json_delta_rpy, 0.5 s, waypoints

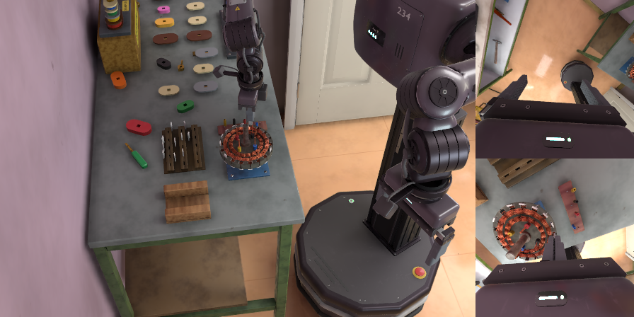R 346 -245 123, 0 0 -100, -69 -73 0, 1. L 459 407 468, 0 0 -100, 0 -100 0, 110. Base. Camera 952 705 1269, -33 -56 -76, -85 53 -3

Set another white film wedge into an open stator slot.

{"right": {"position": {"x": -2.0, "y": -0.2, "z": -17.4}, "rotation": {"roll": 0.1, "pitch": 0.0, "yaw": -0.8}, "grip": 0.00}, "left": {"position": {"x": 0.7, "y": -0.5, "z": -0.1}}, "base": {"forward": -0.5, "left": -0.6, "turn_left": 0.0}}
